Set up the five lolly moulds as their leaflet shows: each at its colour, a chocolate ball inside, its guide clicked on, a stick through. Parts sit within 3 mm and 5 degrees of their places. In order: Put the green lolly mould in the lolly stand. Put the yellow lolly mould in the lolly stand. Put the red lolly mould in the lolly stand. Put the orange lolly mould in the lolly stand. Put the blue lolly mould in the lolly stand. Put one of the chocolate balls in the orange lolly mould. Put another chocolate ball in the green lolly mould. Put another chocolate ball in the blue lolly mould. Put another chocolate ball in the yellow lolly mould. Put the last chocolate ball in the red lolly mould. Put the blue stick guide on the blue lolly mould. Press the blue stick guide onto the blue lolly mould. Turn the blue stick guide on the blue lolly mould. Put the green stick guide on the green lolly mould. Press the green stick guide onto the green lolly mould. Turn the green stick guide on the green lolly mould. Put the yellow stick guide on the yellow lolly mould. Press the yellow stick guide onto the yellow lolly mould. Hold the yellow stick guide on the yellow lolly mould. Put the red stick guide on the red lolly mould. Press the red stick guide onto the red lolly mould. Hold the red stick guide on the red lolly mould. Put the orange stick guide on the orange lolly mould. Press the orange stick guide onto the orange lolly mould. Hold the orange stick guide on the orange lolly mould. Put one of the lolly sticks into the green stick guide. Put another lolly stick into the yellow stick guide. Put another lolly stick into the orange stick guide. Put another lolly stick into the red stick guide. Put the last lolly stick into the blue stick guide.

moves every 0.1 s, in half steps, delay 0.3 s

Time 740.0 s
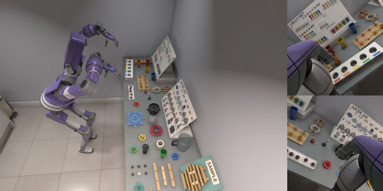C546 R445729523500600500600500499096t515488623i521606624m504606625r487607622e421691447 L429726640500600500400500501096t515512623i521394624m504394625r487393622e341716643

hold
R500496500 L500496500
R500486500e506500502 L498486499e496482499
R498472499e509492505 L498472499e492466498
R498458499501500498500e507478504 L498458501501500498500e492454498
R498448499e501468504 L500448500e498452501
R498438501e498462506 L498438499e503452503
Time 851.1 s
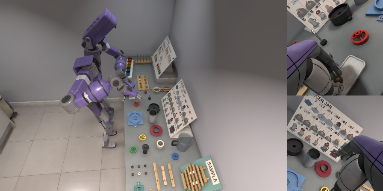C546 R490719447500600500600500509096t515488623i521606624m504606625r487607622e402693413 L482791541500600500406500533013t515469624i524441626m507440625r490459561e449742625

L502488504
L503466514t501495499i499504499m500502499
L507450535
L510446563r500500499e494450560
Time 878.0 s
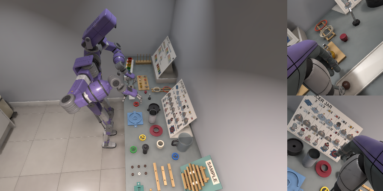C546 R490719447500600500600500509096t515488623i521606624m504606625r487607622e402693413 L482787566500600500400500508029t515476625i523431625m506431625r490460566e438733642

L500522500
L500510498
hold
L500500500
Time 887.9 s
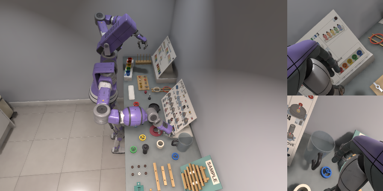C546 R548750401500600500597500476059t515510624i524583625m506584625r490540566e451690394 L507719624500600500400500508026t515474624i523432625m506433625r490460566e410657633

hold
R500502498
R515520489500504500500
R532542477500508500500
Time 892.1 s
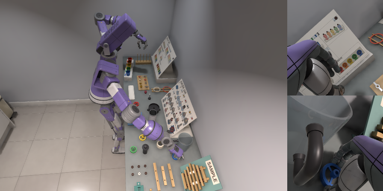C546 R573798384500600500591500458046t515517624i524577625m506577625r490540564e491708409 L507719624500600500400500508026t515474624i523432625m506433625r490460566e410657633

R498476500
R500476500r500501497
R500486500
hold
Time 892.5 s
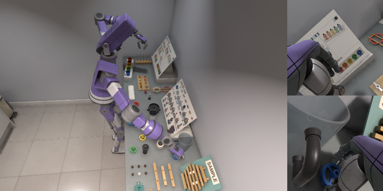C546 R573796384500600500591500458045t515517624i524577625m506577625r490540560e491706409 L507719624500600500400500508026t515474624i523432625m506433625r490460566e410657633

Rt500514498r500501499
hold
R500486502500498500500
R500462502500496500500r500501499
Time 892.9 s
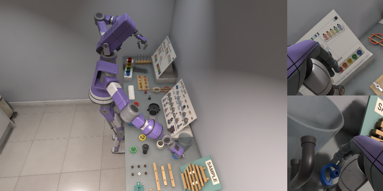C546 R573793384500600500591500458045t515517624i524577625m506577625r490541557e490704407 L507719624500600500400500508026t515474624i523432625m506433625r490460566e410657633

R497434506500492500500
R493412511500490500500
R488400523500488500500
R484402535500486502500
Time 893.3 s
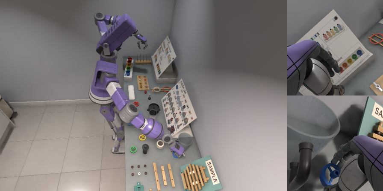C546 R573788384500600500592500460045t515517624i524577625m506577625r490543556e488702406 L507719624500600500400500508026t515474624i523432625m506433625r490460566e410657633

R479410546500486502500
R474414560500486500500
R469424571500486500500
R468432579500484502500
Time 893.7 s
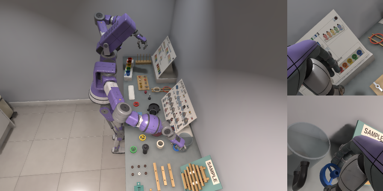C546 R571768389500600499595500468045t515517624i524576625m506577625r490543556e479694400 L507719624500600500400500508026t515474624i523432625m506433625r490460566e410657633

R469440583500484502500
R471444588500486500500
R475448590500486500500
R477450592500486502500
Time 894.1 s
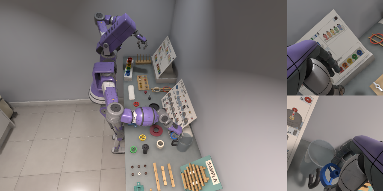C546 R565753404500600498598499478045t515517624i524576625m506577625r490543556e469691397 L507719624500600500400500508026t515474624i523432625m506433625r490460566e410657633

R480452594500486502500
R482454597500486502500
R484454599500484500500
R484456601500484500500
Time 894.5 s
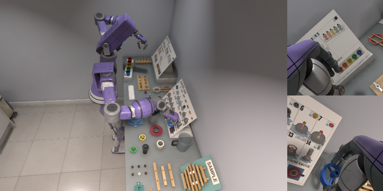C546 R560742422501600497599499488045t515517624i524576625m506577625r490543556e466690396 L507719624500600500400500508026t515474624i523432625m506433625r490460566e410657633

R486460599500486502500e541482512
R488460597500486502500
R489462587500488500500
R490470575500488500500
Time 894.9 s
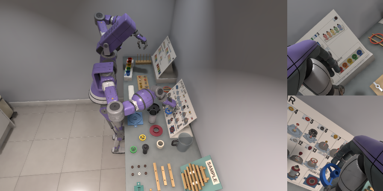C546 R556733442501600497600499498045t515517624i524576625m506577625r490543556e471688397 L507719624500600500400500508026t515474624i523432625m506433625r490460566e410657633

R493480552500492500500
R497490526
R499498506502498502500
hold
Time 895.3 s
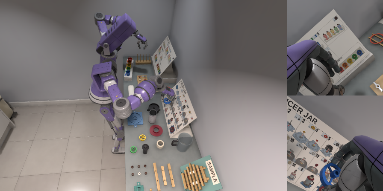C546 R554726459501600496600499507045t515517624i524576625m506577625r490543556e480684401 L507719624500600500400500508026t515474624i523432625m506433625r490460566e410657633

hold
hold
B497502500
B489507500
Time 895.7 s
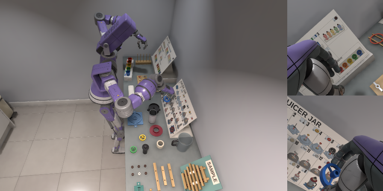C546 R554725461500600497600500508045t515517624i524576625m506577625r490543556e482684402 L507719624500600500400500508026t515474624i523432625m506433625r490460566e410657633

B478514500
B466522500
B457528501
B450532501
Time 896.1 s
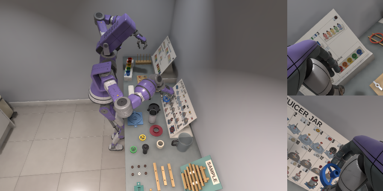C546 R553726462500600497600500508045t515517624i524576625m506577625r490543556e480684402 L505719625500600500400500508026t515474624i523432625m506433625r490460566e408657634

B447534501
B445535500
B448534501
B453530501
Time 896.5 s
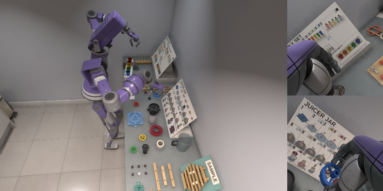C546 R533725472500600497600500508045t515517624i524576625m506577625r490543556e464684411 L485719635500600500400500508026t515474624i523432625m506433625r490460566e391657643

B462525501
R506504497500500500500 B471519500
B483511500
hold
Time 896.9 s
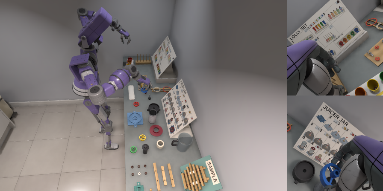C546 R510725484501600497600500508045t515517624i524576625m506577625r490543556e441684423 L462719647500600500400500508026t515474624i523432625m506433625r490460566e368657654

hold
hold
hold
hold
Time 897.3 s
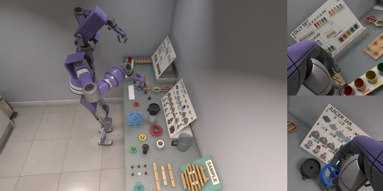C546 R504725488501600497600499508045t515517624i524576625m506577625r490543556e432684428 L456719650501600500400501508026t515474624i523432625m506433625r490460566e359657659

hold
hold
hold
R493508529500496500500
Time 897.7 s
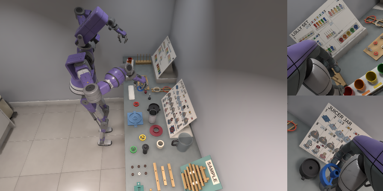C546 R505725487501600497600500508045t515517624i524576625m506577625r490543556e433684427 L457719650500600500400500508026t515474624i523432625m506433625r490460566e360657659

R481516562500492500500
R472522590498490500500
R471526602498488500500
R469528605500488500500
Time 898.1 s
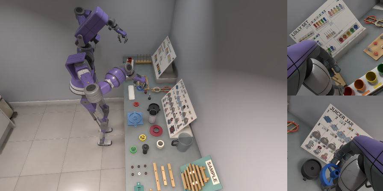C546 R504726491501600497599500510045t515517624i524576625m506577625r490543556e434684428 L457719650500600500400500508026t515474624i523432625m506433625r490460566e360657659

R468528609500488500500e574494558
R466528609500488500500e575494568
R469526607500488500500
R469528605500490500500
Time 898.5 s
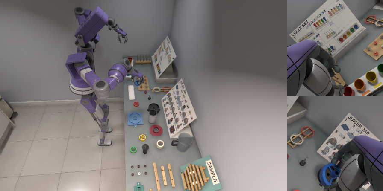C546 R498732511501600496598500518045t515517624i524576625m506577625r490543556e446684435 L457719650500600500400500508026t515474624i523432625m506433625r490460566e360657659

R469528607500490500500
R469528607500488502500
R469528605500488502500
R469528605500488500500
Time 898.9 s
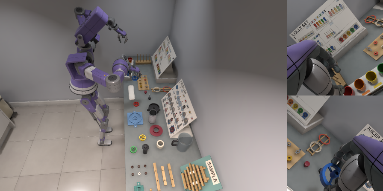C546 R492737533502600496597500526045t515517624i524576625m506577625r490543556e461683450 L457719650500600500400500508026t515474624i523432625m506433625r490460566e360657659

R469528607500488500500
R469528607500488500500
R469528605500488500500
R469528605500490500500
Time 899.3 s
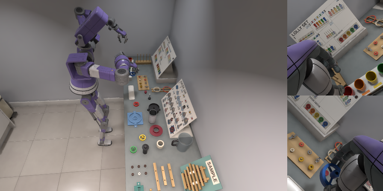C546 R486743555501600495594500534045t515517624i524576625m506577625r490543556e473687471 L457719650500600500400500508026t515474624i523432625m506433625r490460566e360657659

R469528605500490498500
R467530605500488498500
R469532601500488500500
R474532590502490500500
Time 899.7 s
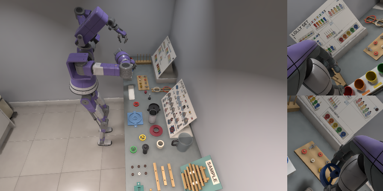C546 R479749577501600495591501541045t515517624i524576625m506577625r490543556e477690494 L457719650500600500400500508026t515474624i523432625m506433625r490460566e360657659

R480532572502492500500e482546560
R485532551502492500500e482562538
R491532531500494500500e484560520
R497518514e491534509
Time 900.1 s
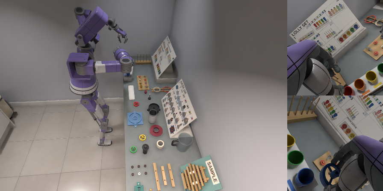C546 R474755597502600495588501547045t515517624i524576625m506577625r490543556e475695514 L457719650500600500400500508026t515474624i523432625m506433625r490460566e360657659

hold
R500500500
hold
hold
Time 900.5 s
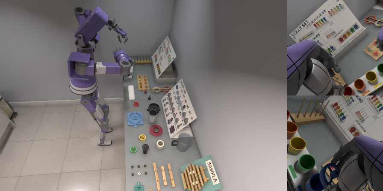C546 R472760603502600494586501550045t515517624i524576625m506577625r490543556e472705520 L457719650500600500400500508026t515474624i523432625m506433625r490460566e360657659

hold
R498530500502500500500e492538495
R498556502504500500500e483574490
R498564500e477580490
R500546500e483548494
R500532500t502514498i499493500m500492498e490524497
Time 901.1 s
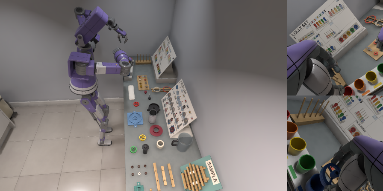C546 R472762603502600495586500550045t515517624i524576625m506577625r490543556e472708520 L457719650500600500400500508026t515474624i523432625m506433625r490460566e360657659

R500524500e494514499
R500518500e494514499
R500514500e492518497
hold
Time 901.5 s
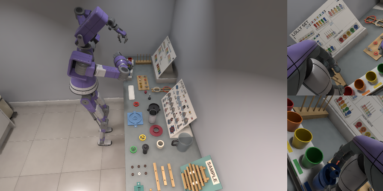C546 R472772603502600496586500550045t515517624i524577625m506577625r490543556e468719518 L457719650500600500400500508026t515474624i523432625m506433625r490460566e360657659

hold
Rt500514498
hold
hold
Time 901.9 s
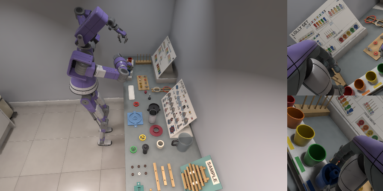C546 R472775603502600496586500550045t516516624i523577626m506576625r490543556e467722518 L457719650500600500400500508026t515474624i523432625m506433625r490460566e360657659

Rt500508499i500496499m500496499
Rt500501500i500499500m500499500
Rt500499500i500501500m500501500
Rt500499500i500502500m500502500
